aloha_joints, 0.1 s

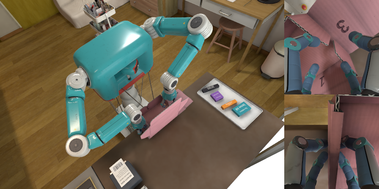R joints 66 49 -70 125 74 -85 44, 348 -148 788, 0 6 -100, 73 68 4, 19, tips 0 -17 120, 16 0 120, 0 15 119, -17 0 120. L joints 111 37 -107 114 101 -56 -2, 369 77 838, 0 0 -100, 5 100 0, 74, tips 0 45 123, 34 0 121, 0 -43 123, -32 0 121. Torso joints 363. Base. Camera 741 -309 1739, -49 28 -82, 66 74 -14
[1.939, 0.645, -1.873, 1.989, 1.764, -0.978, -0.030, 0.59, 0.000, 0.045, 0.123, 0.034, 0.000, 0.121, 0.000, -0.043, 0.123, -0.032, 0.000, 0.121, 1.144, 0.860, -1.228, 2.174, 1.288, -1.492, 0.773, 0.15, 0.000, -0.017, 0.120, 0.016, 0.000, 0.120, 0.000, 0.015, 0.119, -0.017, 0.000, 0.120, 0.363, 0.000, 0.000, 0.000]

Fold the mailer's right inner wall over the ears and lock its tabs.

[1.932, 0.641, -1.878, 1.986, 1.760, -0.975, -0.031, 0.62, 0.000, 0.046, 0.123, 0.052, 0.000, 0.123, 0.000, -0.046, 0.123, -0.055, 0.000, 0.123, 1.144, 0.860, -1.227, 2.173, 1.289, -1.492, 0.772, 0.14, 0.000, -0.017, 0.119, 0.014, 0.000, 0.120, 0.000, 0.015, 0.119, -0.015, 0.000, 0.119, 0.362, 0.000, 0.000, 0.000]
